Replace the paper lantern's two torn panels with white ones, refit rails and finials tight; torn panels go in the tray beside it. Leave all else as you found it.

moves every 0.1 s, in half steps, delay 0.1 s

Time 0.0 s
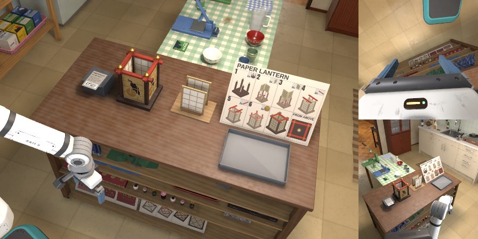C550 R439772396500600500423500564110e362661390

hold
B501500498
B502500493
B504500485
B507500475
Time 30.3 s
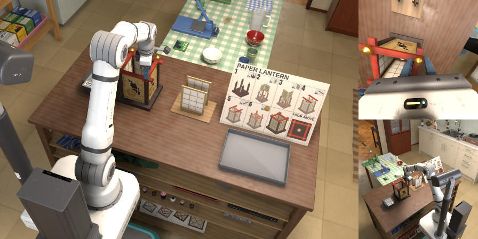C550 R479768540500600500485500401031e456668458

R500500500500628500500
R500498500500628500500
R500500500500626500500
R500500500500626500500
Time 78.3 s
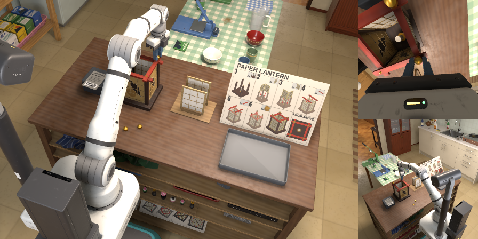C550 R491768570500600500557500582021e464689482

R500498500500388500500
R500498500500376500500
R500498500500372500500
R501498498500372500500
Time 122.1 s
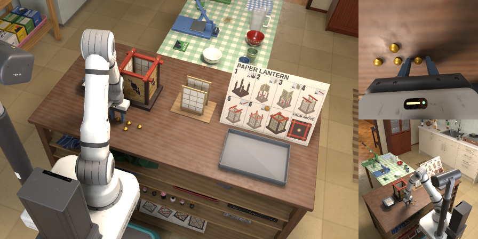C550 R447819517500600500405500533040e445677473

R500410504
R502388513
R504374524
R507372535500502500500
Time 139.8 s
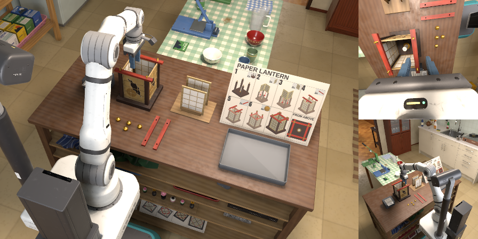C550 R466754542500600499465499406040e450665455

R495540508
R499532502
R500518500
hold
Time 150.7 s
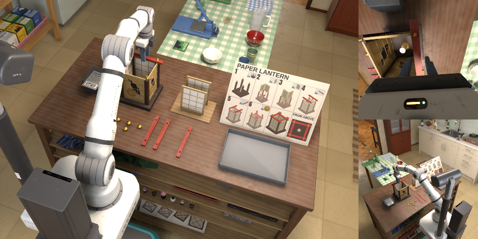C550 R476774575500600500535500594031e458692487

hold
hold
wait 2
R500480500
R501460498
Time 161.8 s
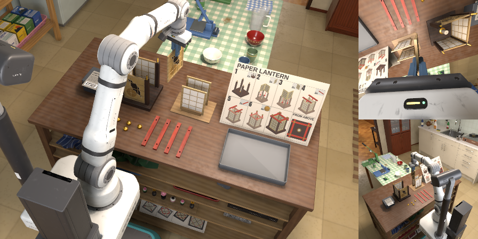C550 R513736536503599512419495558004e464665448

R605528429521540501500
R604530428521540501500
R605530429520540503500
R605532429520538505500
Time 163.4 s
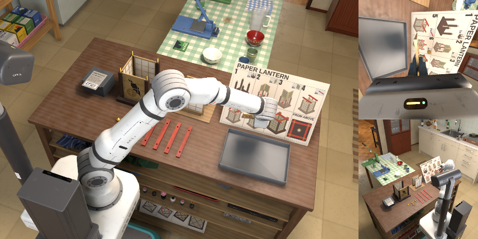C550 R598764479517580558513440579004e505678425

R584554441508510505500
R566556454
R539554472
R517550487
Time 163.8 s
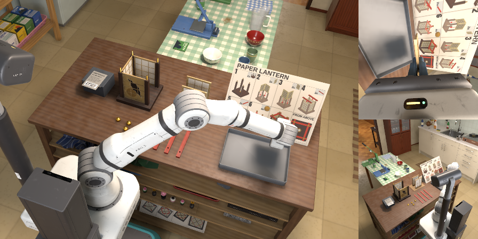C550 R615775467518576562523435573004e519691420

R504536498
R499522502
hold
R500502500
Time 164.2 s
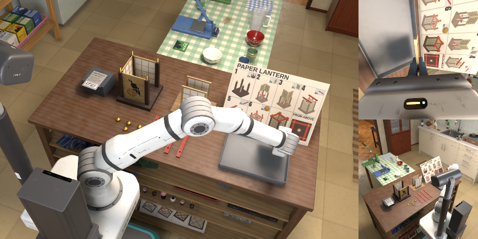C550 R617783465519576562523435573004e523696420

hold
hold
hold
R500518500
R500536500
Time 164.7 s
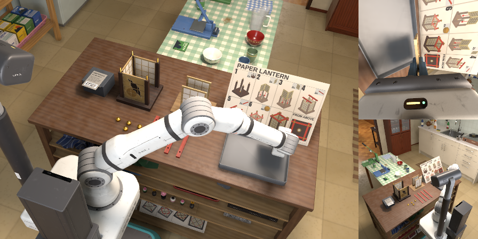C550 R617784465519576562523435573004e523696420

R500554500
R500554500
R498542499
R500526500500500500516
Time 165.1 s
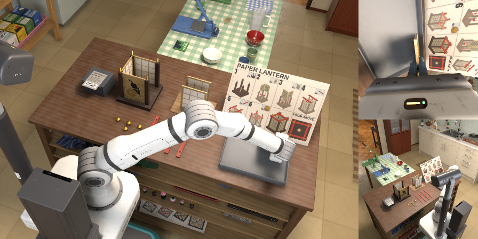C550 R617794465519576562523436573004e526700420

hold
R500502500
hold
R498500499500500500540
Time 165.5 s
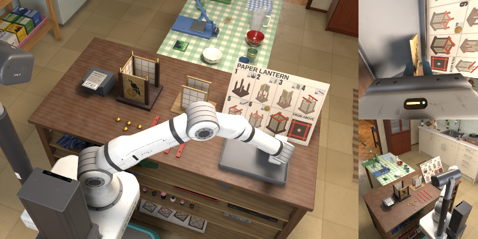C550 R617796465519576562523435573020e527702420

R497510489
R494520480
R490530470
R488532467
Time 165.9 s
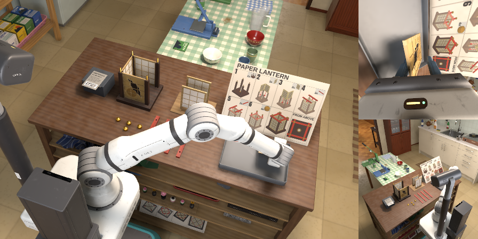C550 R617799462519576562523435573051e527702419

R489534465
R491536469
R493536474
R493528477
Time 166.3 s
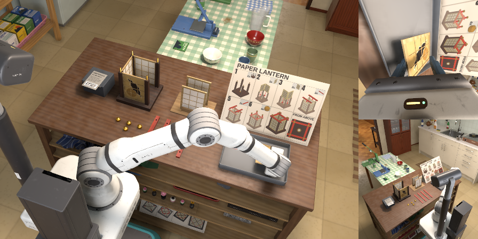C550 R614806456519576562523435573060e529704416

R491504476
R490482475
R492474479
R495482485
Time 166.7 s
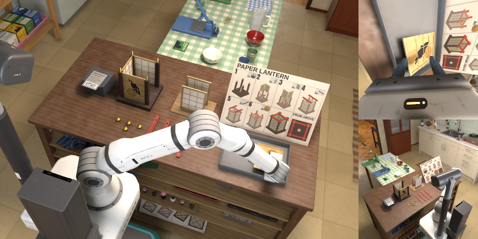C550 R613806451519576562522435573060e529703413

hold
R501496498
R500498500
hold
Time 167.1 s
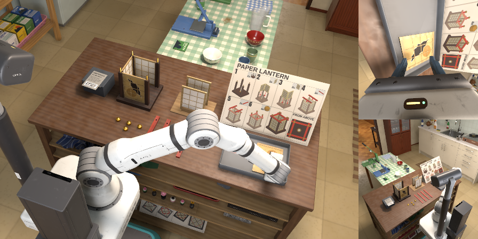C550 R613805450519576562523435573060e528702412

hold
R493484507498500499470
R484466518497500501500
R463448541492502502500
R442444558487502506500
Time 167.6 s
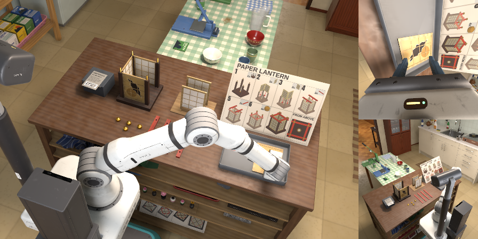C550 R611801451519577561522436574052e526699413

R426440577481500507500
R418442583478500510500
R416446586475502510500
R413448587475502510500
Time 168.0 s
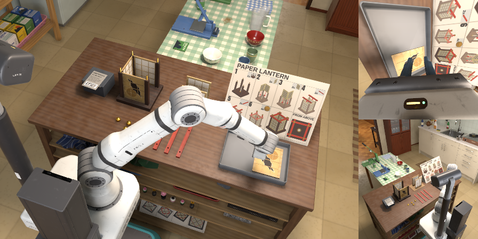C550 R598790465516584551526446580030e513685423

R412450589476502509500
R412454589476502509500
R412456591475502510500
R412458591475502510500
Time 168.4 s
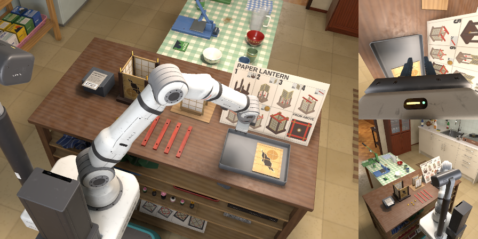C550 R580780483511593535530463588030e499675433

R412458591475502510500
R411460590476502509500
R410464592476502509500
R410466592476502509500
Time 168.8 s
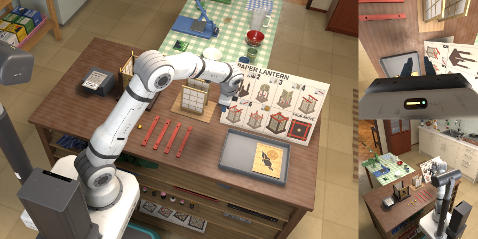C550 R562771502506598518533481592030e489672443

R409472594478502510500
R411480593481502507500
R423494582488500504500
R440508566
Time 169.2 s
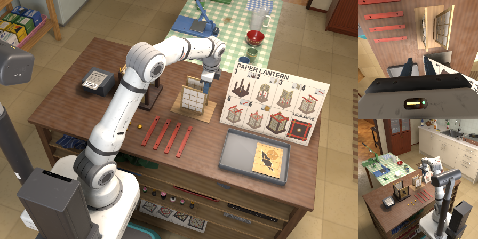C550 R543766521501600502535498594030e483675455

R464528539
R484538518
R495536504
R500524500
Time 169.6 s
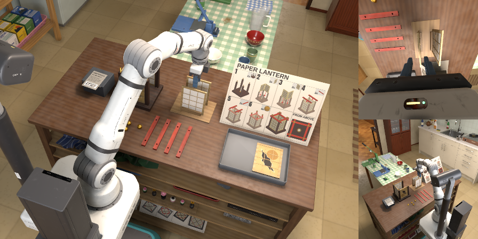C550 R535770530500600499535500594030e481677461

R500510500
hold
hold
hold
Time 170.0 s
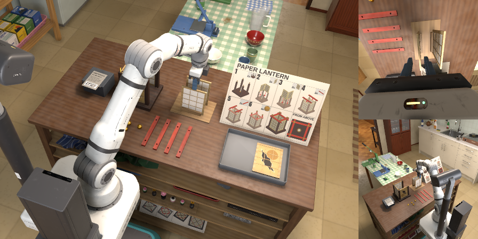C550 R535773530500600500535500594030e482678462

R501518498
R505536496
R508554495
R508560495
R505562496
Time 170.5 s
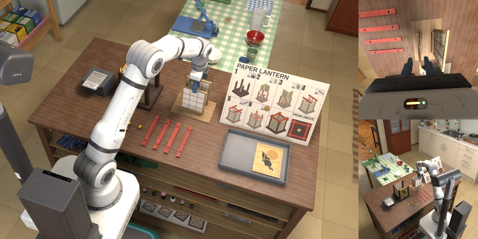C550 R535779530500600500535500594030e483680463

R502556497
R501540498
R500524500
R500510500
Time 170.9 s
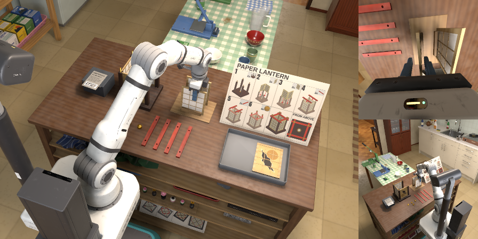C550 R536791529500600500535500594030e486684466

hold
hold
R500498500500500500470
hold
hold
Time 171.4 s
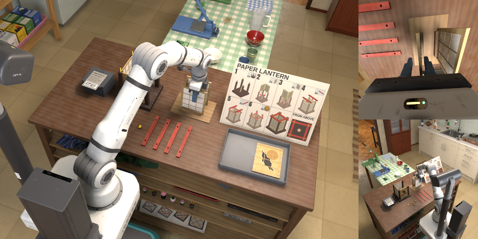C550 R536792529500600500535500594030e486684466

hold
hold
hold
hold
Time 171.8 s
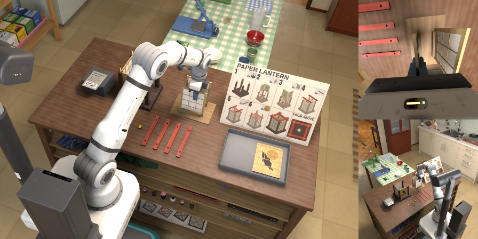C550 R536792529500600500535500594005e486684466

hold
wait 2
R500480500
R500460500
R497436501500496500500
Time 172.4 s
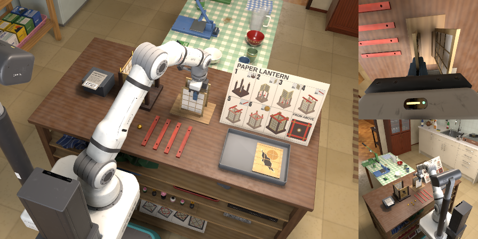C550 R536791529500600500535500594004e486684466

R494422501500490500500
R483400508498472496500
R470384514498450492500
R452378524495434490500
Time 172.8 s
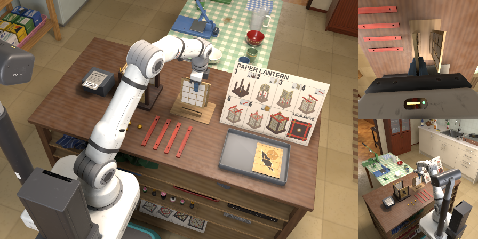C550 R535775530501600500526500596004e482679462

R440382531493428489500
R427392537492426490500
R420398542492424490500
R413406545489424491500
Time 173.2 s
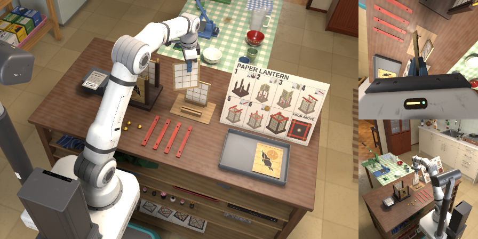C550 R523752536509600498478504598004e471672458

R407414548487426490500
R400422551485426490500
R396432553485428490500
R394450557485432490500
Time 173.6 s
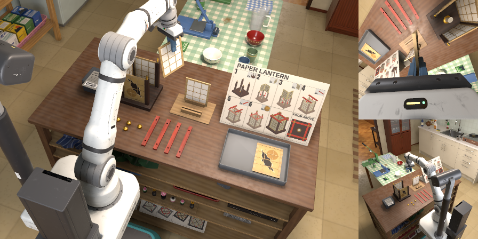C550 R504733546517598497432514572004e461670459

R397472556485440493500
R413504545489458495500
R438534532495478497500
R466554517
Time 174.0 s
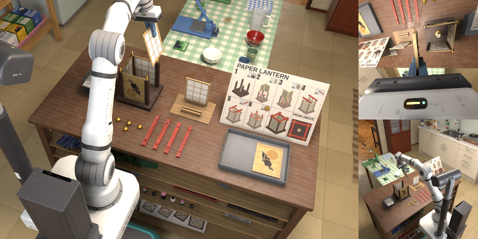C550 R484727556524597496410524537004e453672466

R487558506
R497544501
R500526500
R500510500
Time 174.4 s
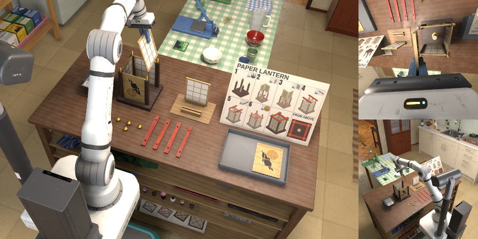C550 R480738558525597496409525534004e451673468

hold
hold
hold
hold
R501506498
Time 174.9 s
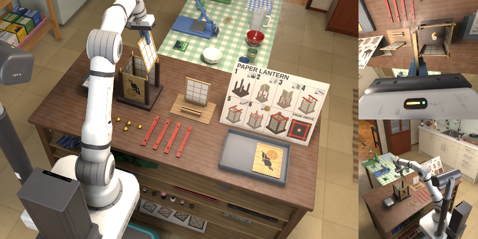C550 R480739558525597496409525534004e451674468

R501512498
R501520498
R500524500
R500526500
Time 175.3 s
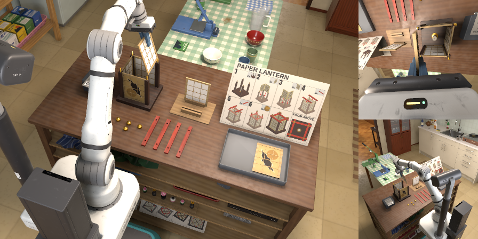C550 R480742558525597496409525534004e451674468

R500524500
R500520500
R500514500
R498510499
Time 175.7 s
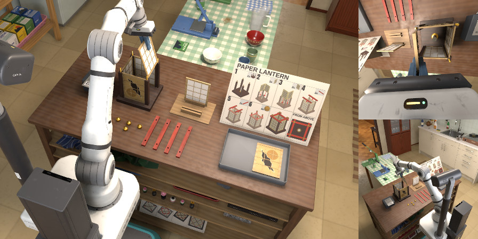C550 R480747558525597496409525534004e451674469

hold
R497502501499500502500
R496502502501500503500
R497502501502500504500
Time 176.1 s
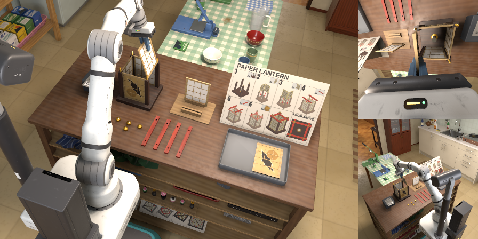C550 R479748558524597496409524534004e451674469

R499500497503500507500
R504500493504500509500
R510500492504502512500
R511502493503502511500
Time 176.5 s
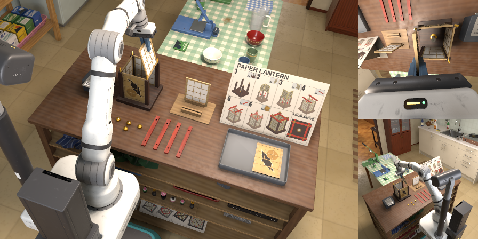C550 R480748558521598498408521534004e452674468

R510502495499502509500
R506504499496500507500
R503504499494500506500
R500504500497500505500
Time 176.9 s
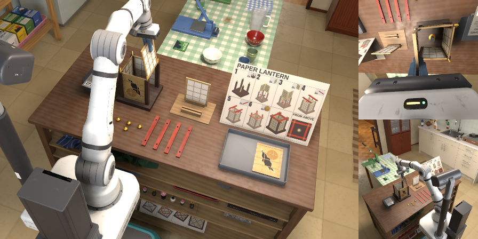C550 R482748558515599498407515535004e454674467

R498502499499500506500
R501502498500500507500
R506502499501500510500
R511504497502500513500
